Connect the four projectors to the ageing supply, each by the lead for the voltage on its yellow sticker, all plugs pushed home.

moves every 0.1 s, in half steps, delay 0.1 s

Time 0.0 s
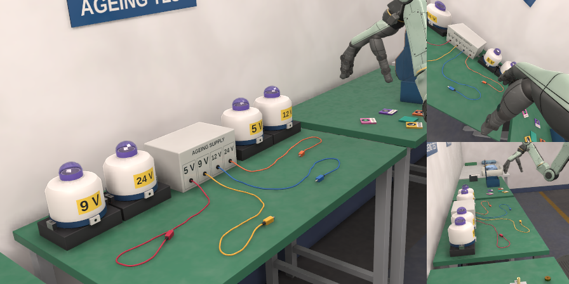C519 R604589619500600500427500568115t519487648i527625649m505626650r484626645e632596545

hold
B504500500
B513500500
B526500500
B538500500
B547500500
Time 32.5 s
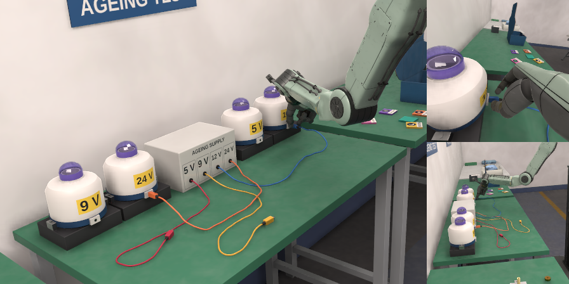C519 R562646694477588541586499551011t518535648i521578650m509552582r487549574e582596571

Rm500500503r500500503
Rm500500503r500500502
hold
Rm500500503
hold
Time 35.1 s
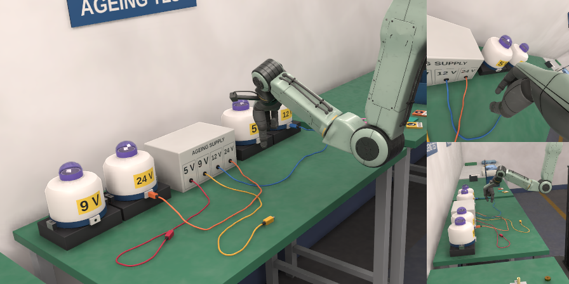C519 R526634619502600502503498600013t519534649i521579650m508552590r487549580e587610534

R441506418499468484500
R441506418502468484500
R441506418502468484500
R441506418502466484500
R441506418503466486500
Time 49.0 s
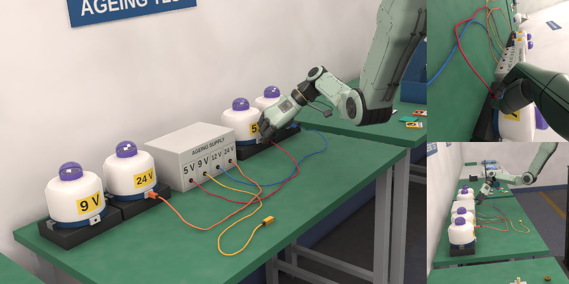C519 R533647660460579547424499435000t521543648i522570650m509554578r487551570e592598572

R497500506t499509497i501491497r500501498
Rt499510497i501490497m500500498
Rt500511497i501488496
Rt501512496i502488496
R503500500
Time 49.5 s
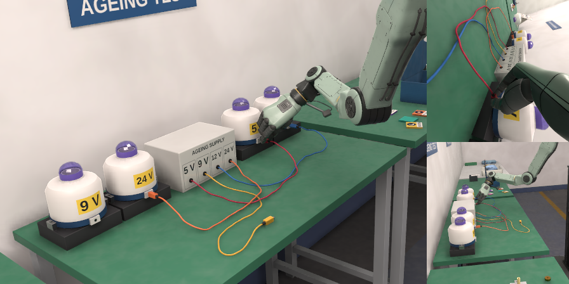C519 R533647660459579547424499435000t520543648i521570650m509554576r487552568e592598572

R507500496
R510500493t501510497i501490497
R513498490t502511497i502489496
R510498490i502488496
Rt501508498i501492498
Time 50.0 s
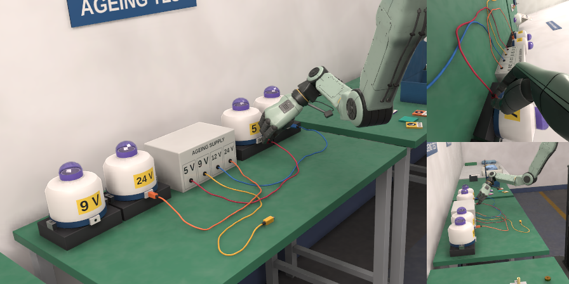C519 R534647659460578547424499435000t519543648i522570650m509554576r487552568e593599570

R501502499t501505499i500496499
Rm500500501r500500501
Rm499500502r500499501
Ri501494498r500499502
hold
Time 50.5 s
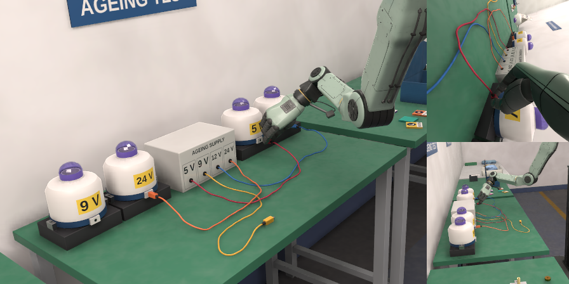C519 R535647658459578547424499435001t519543649i521571650m508554577r487551568e593599570

R497502500503496500500
R494504500504494502500
R494502503
R493500507
R490498510
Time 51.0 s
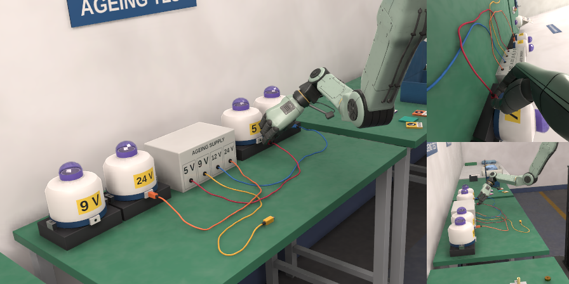C519 R534647658458577548425500433001t519542649i522570650m508554578r487551570e593599570

R490500510
hold
Rt500507498
R497500503t500508498i501493498m500500499r500500499
Rt500509497i501491497r500501498
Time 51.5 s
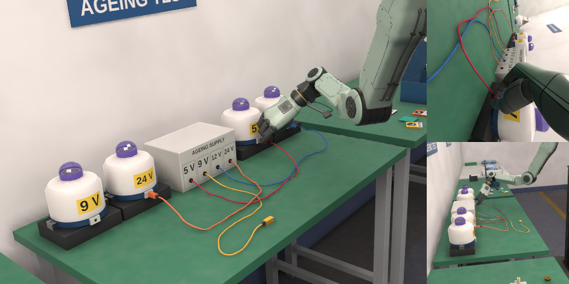C519 R533647660458577547425500433001t520542649i522570650m508554578r487551570e592598572

Rt501513496i502488496
R494500506t501519493i503481493
R491502511t501522492i503479492
R487502515i503479492m500500499
R485502517
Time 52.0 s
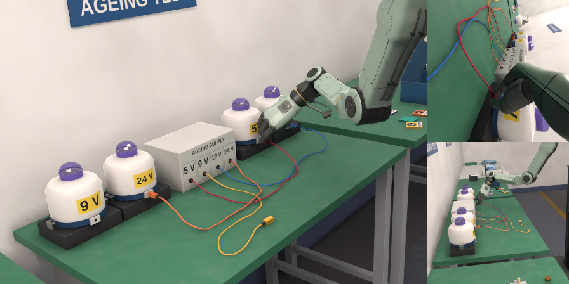C519 R532647660458577547425500433000t521544648i521570650m508554577r487552568e592597573

R483502519
R481502521
R483502519
R481504521
hold
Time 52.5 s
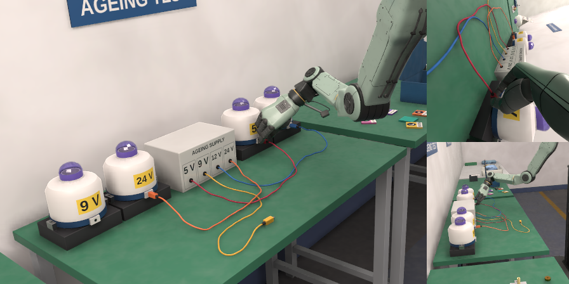C519 R531647661458578547426500433000t522543648i522569650m508554576r487552568e591596575

hold
R490502510
R497500503t500519493i503482493
R500500500t500518494i503483494
R500500497t500514496i502487496
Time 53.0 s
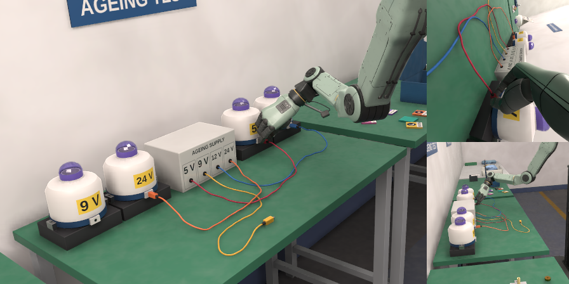C519 R531647661458577547426500433000t521543648i522569649m508554576r487552568e592597574

R500500497t501505499i501496499
Rt501500500i500501500
hold
Rt501500499
Ri500501499
Rt500498500i499503500
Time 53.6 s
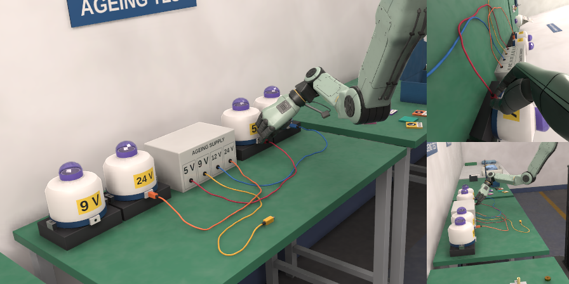C519 R531647661458577548425500433003t521540649i522571650m508554576r487552568e592597573

Rt500494500i499508500m500499503r500499503
Rt500493500m500500505r500497507
Rt499495500i499504500m500497507r500497508
Rt499499500m500499508r500499507
Rm500500506r500500505
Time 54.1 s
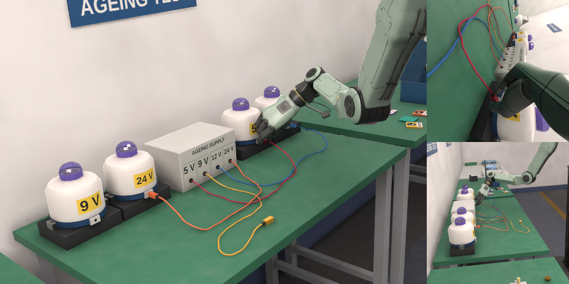C519 R532647661458577548425500433013t520534649i521578650m508552581r487549574e592597573

Rm500502504r500500503
Rm500500503
Rm500500503
R501496499
R509480489499504499500
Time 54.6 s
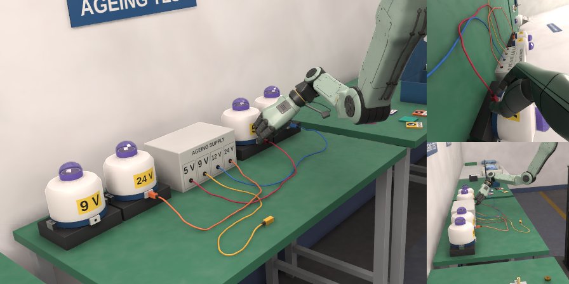C519 R532647661458577548425500433012t520534649i520578650m508552589r487549579e592597573

R515466478496508496500
R517460459493516493500
R514462445492522488500
R507470429489526486500
R502476421488530484500
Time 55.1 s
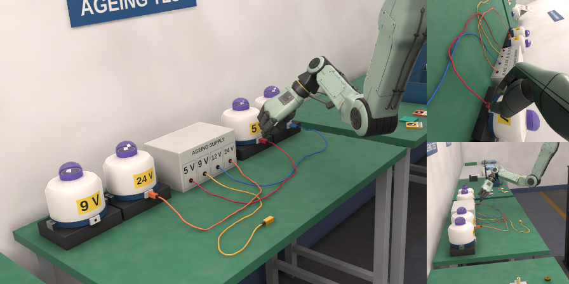C519 R536638650470582548417503444012t520534649i520578650m508552590r487549579e593603563

R499484415489530483500
R494488412490530484500
R490494411492532486500
R488496409495532486500
R487498408495532486500
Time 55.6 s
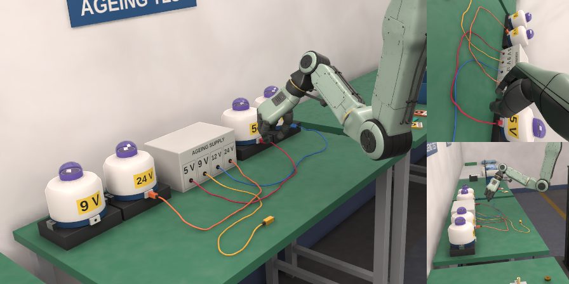C519 R536635626498589546405512471012t520534649i520578650m508552590r487549579e594609541

R485500403496532487500
R484502405499532490500
R484504410500532492500
R484506416503530494500
R485506420504528496500
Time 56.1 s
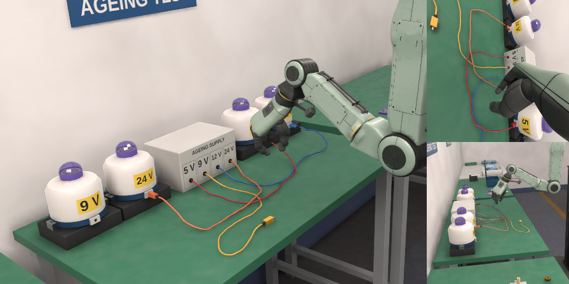C519 R533635600521588542403523502012t520534649i520578650m508552590r487549579e600612523

R486506422503526497500
R486506428504524499500
R486508430506524500500
R486508430506524503500
R486508430507524504500
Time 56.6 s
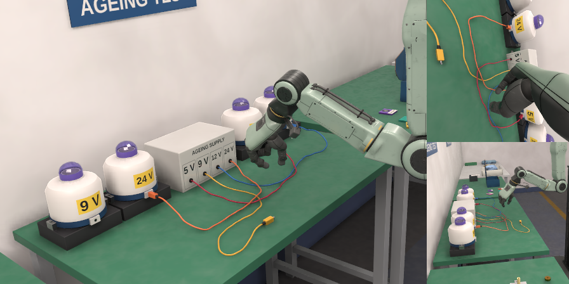C519 R529637579533586540407523527012t520534649i520578650m508552590r487549579e609611517

R486510430507526504500
R486510430507526504500
R488512432508524506500
R486512430510524507500
R486514428508526509500
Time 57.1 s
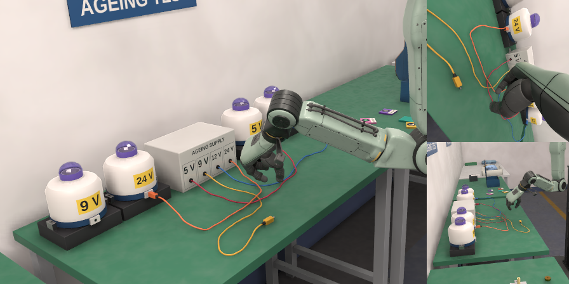C519 R526639560538584539415515550012t520534649i520578650m508552590r487549579e613611520

R485516426508528512500
R486518430507526510500
R489518439507524510500
R493514455504518507500
R495512469501512504500
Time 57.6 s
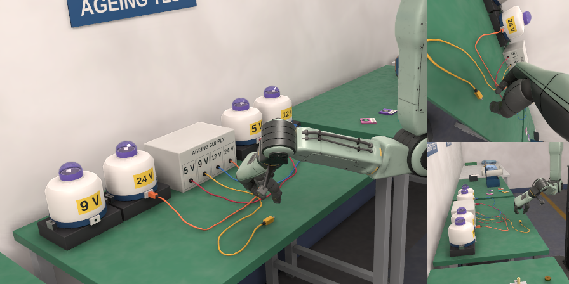C519 R523644541538584538428501570012t520534649i520578650m508552590r487549579e607612522

R498508483500508503500
R499506490
R499504493
hold
R500500500500500500500
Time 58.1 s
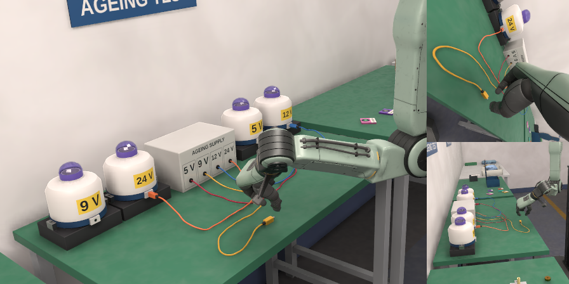C519 R522645537538585536432500573012t520534649i520578650m508552590r487549579e604612522

R500500500
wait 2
R497512508
R493526515
R491538520
R491542520500502500500
R494536514
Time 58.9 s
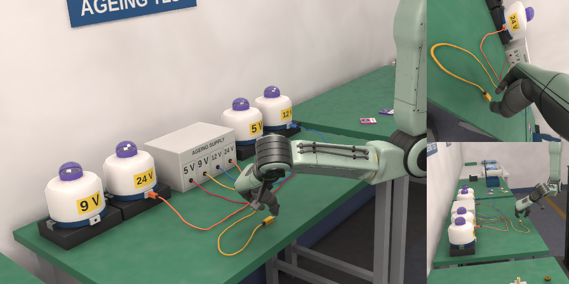C519 R521651540539585536432500573012t520534649i520578650m508552590r487549579e604612522

R497528506
R499520501
R500512500
R500506500
hold
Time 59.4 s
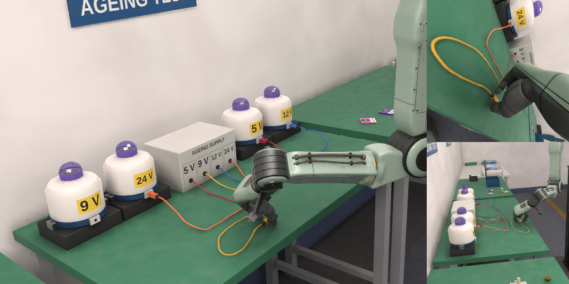C519 R520658542539585536432500574012t520534649i520578650m508552590r487549579e604612521

hold
Rt500503500i500498500
Rt500505500i500497500
hold
Rt500504500i501496500
Rt500504500i501495500
Rt500504500
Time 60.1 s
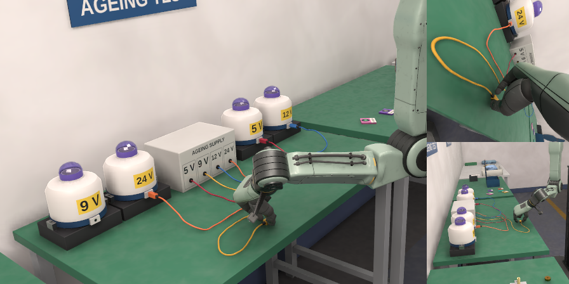C519 R520658542539585536432500574006t520539649i521577650m508552590r487549579e604612521

Rt500504500i501494500
Rt500504500i501494500
Rt500504500i501493500
R501502499499500499500t500501500i501495499
Rt500506498i501491497m500500498r500500499
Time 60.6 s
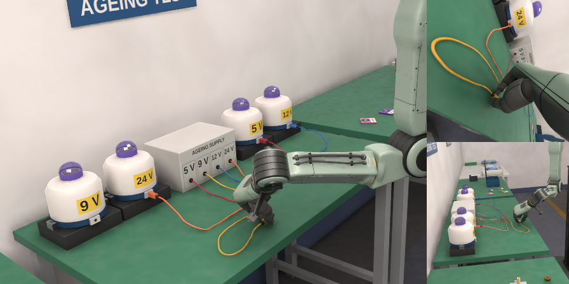C519 R519658542539585536432499574000t520544649i521573651m508552590r487549579e604612521

Rt501511496i502487495m500499496r500500496
R501498501t501513495i502486495
R501490501t501513496m500500496r500500496
R500480500t501511497i502488497m500500496r500500497
R500470500t501507498i501492498m500500496r500500497
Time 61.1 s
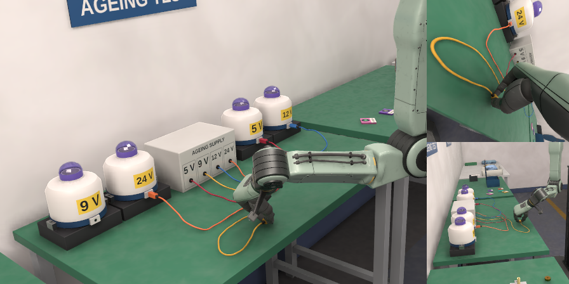C519 R520657542539585536432500574000t519544648i521571650m508552585r487549575e604612521

R500466500t501506498i501493498m500500496r500501497
R500470500m500500496r500501497
R500478500m500501497r500501498
Ri501494498r500501499
hold
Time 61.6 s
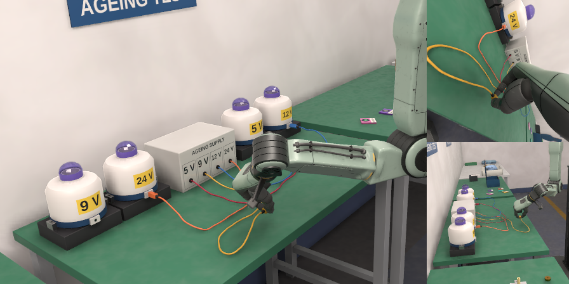C519 R520649542539585536432500574000t520543649i521571651m508552579r487550570e603612521

R500500500
hold
R493494496500496500500
R480484491500488500500
R466474485500480500500
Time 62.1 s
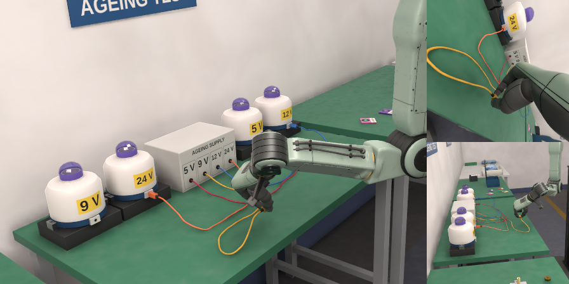C519 R518648541538585537430500572000t520543648i521571650m508553579r487550570e603612521

R452472479500472500500
R441474473500466500500
R431476469500464500500t501508498i501493498
R430480467500464500500t501509498i501491498m500501499r500501499
R427482467499462501500t501510497i501490497m500501498r500501498
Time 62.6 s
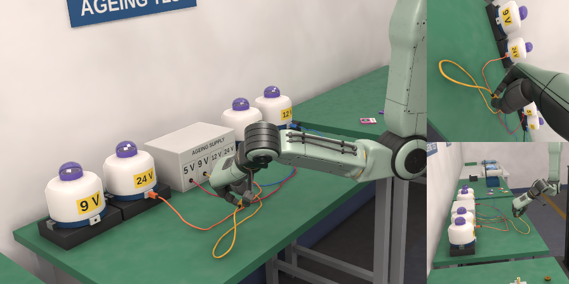C519 R502641534527584547413501549000t520544648i521571650m508553579r487550570e596612519

R427488467499462501500t502511497i502488497
R427490470500462503500t502512496i502487496
R426492471500462503500t502513496i502486496m500500499
R424496473499460501500r500500499
R424498475499460501500
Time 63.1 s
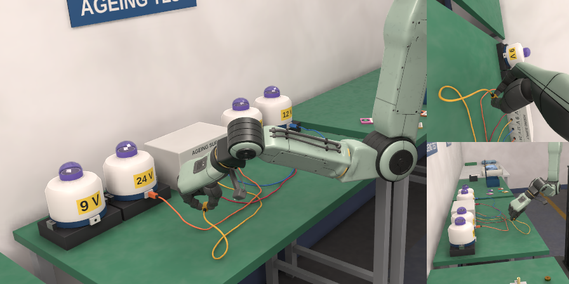C519 R481638526508584553401500514000t520544649i521571651m508554576r487551568e588611517

R426500477499462501500
R423502477499462501500
R421504481499462501500
R423506485499462501500
R422508488499462501500
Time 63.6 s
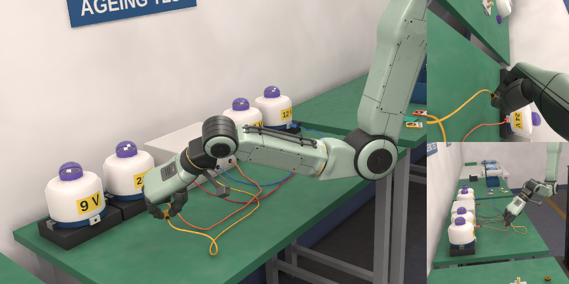C519 R456638519487584552403501474000t520544649i521571651m508554576r487551567e574608516

R422510494499460501500
R422514499499460501500
R422518505499462501500
R422520514499462501500
R429518524497464503500
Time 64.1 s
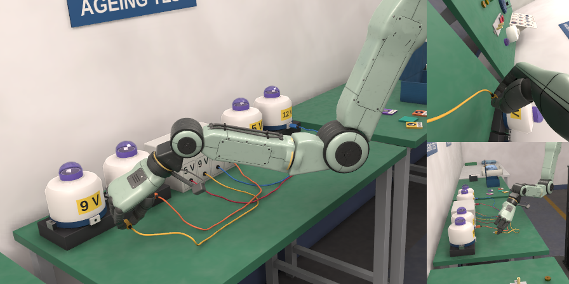C519 R436641519471584546417501444000t520544649i521571651m508554576r487551567e562604518

R441516528497470503500
R454512530499478501500
R467508529499486501500
R478506521499492501500
R487504512
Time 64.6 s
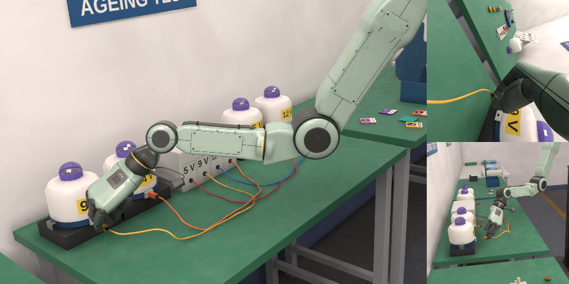C519 R422645526461584538431500428000t520544649i521571651m508554576r487551567e548597524

R493500507t502509497i502491497
Rt501506498i501494498
R499500501m500500501r500500501
Rm500500502r500500502
hold
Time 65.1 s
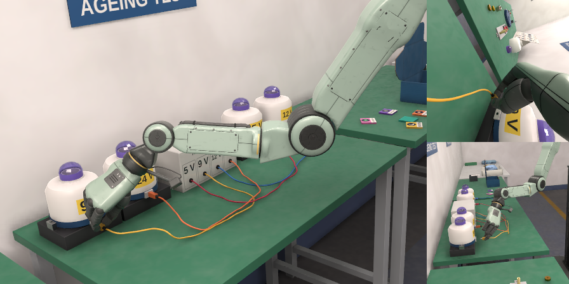C519 R420645527460584537432500427000t520543649i521571651m508554577r487551568e546595525

hold
hold
R503502511499502499500
R502504523497504497500
R501506527497504497500
R501506524497504497500
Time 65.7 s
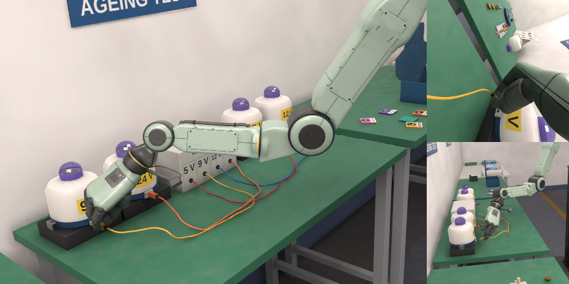C519 R420646529462585537431500428000t520543649i521571651m508554578r487551569e546595526

R500502517
R498500510
R496500507
R494500506
R494500506
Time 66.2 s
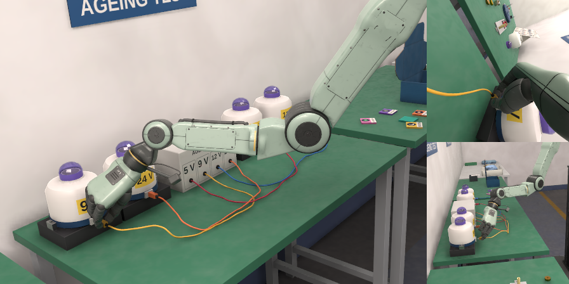C519 R420647534463586536429500429000t520543648i521571651m508554578r487551569e545594527

R494500506
R491500508
R490498510
R493498507500502500500t501508498i501493498r500499501
Rt500509498i501492498r500499500
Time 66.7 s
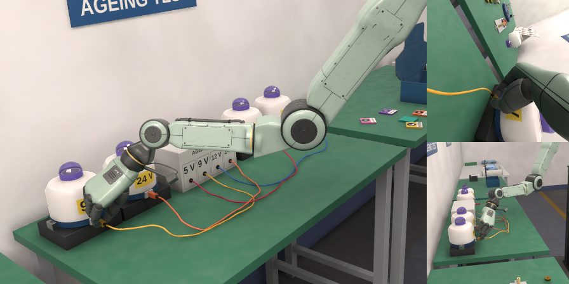C519 R418647535464586536429500429000t521543648i521571651m508554578r487551569e543593528

Rt500510497i501490497m500500499r500500499
Rt500511497i501489497
R496500507t500514495i502485495
R491502511t501521492i504478491
R490502515t501522492i504477491m500500499
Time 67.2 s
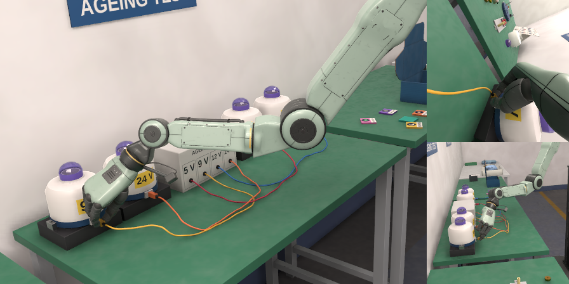C519 R418646535464586536429500430000t521544648i521571651m508554577r487551569e542593528

R487504521i504477491r500501499
R484504524
R481502526i504476491
R481502529
R481504532
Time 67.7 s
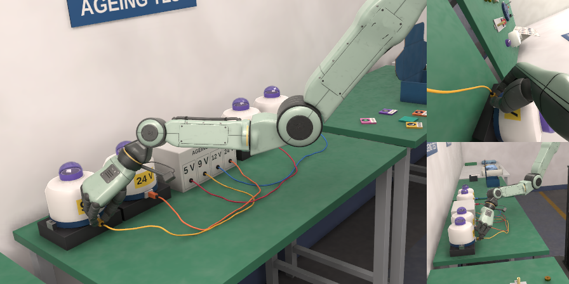C519 R417647536464586536429500429000t524545648i521570650m508554576r487552568e540591529

R484504529
hold
hold
hold
R490502515t498521492i504479492
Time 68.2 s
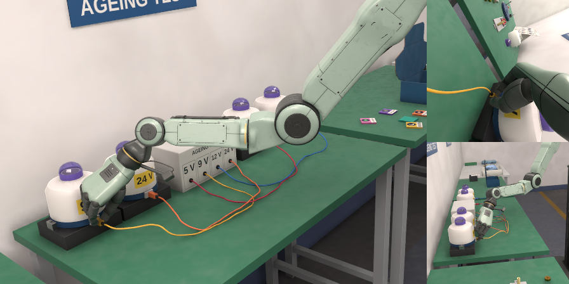C519 R416647537464587535430500429000t524544649i521570650m508554576r487552568e539590530

R497500506t498520493i503480493
R500500500t498519493i503481493
R501500499t499514495i502485495
Rt501505499i502495499
R500500500t502500500i501500500
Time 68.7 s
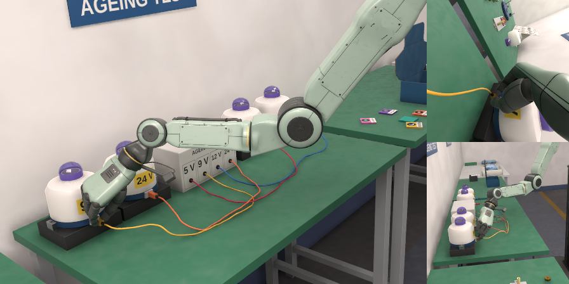C519 R417647536464586536429500430000t521544649i521570650m508554576r487552568e541592529

R500500500501500499500t501500500
Rt501500500i500501500
Rt501500499
Rt501498499i500503499
Rt500493499i499507499m500499503r500498503
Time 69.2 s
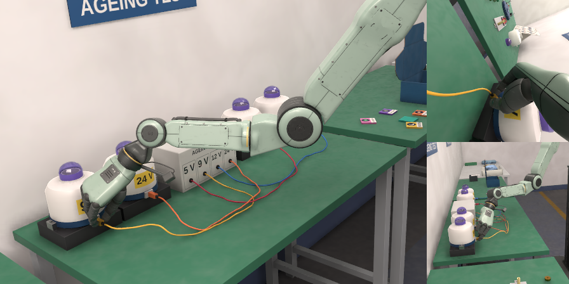C519 R417647536464586537429500430003t522541649i522572651m508554576r487552568e541592529

Rt498491500m500497505r500499506
R500500503t497494500i498504500m500498509r500499506
Rt498498500m500500507r500499507
Rm500500503r500499505
Ri500499500m500500503r500498505
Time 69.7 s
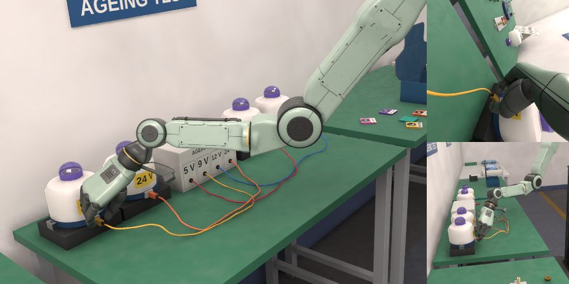C519 R417647536464586537429500430013t520533648i520579650m508552585r487550576e541591529

hold
Rm500500503
R501496499m499501502
R507482493
R516466485m500501501
R528456474
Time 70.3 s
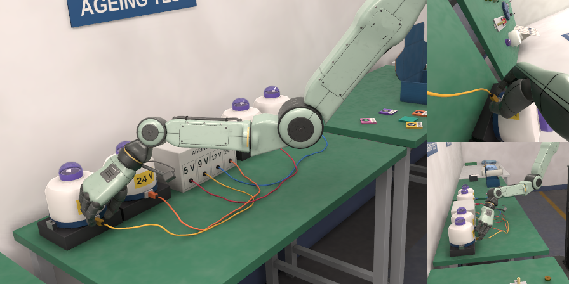C519 R417645536464586537429500430013t520533648i521579650m508552589r487548580e542592528

R539452463
R549454456
R555460450
R552470450
R545480457
